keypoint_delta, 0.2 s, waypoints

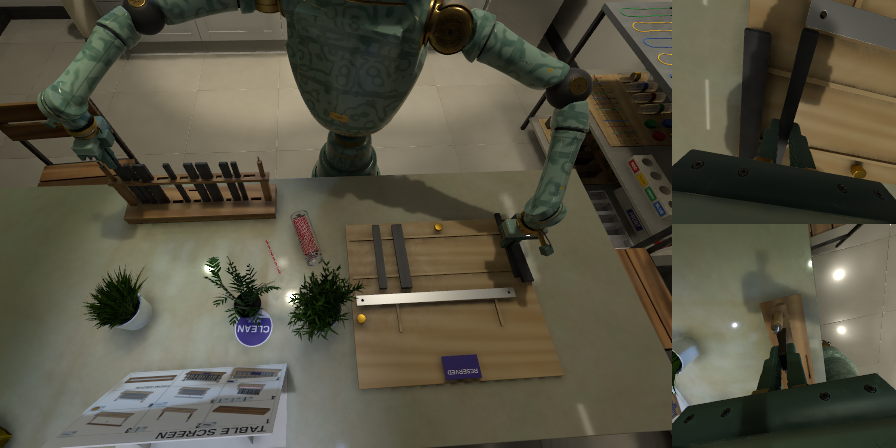R -614 769 609, -1 100 -2, -6 2 100, 9. L 551 938 449, 1 100 1, -100 1 -6, 15. Base. Camera 1013, 2 88 48, 100 -2 0

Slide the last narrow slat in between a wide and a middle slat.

R499510500501501510502500493 L497498499515501500485501498 B500500500
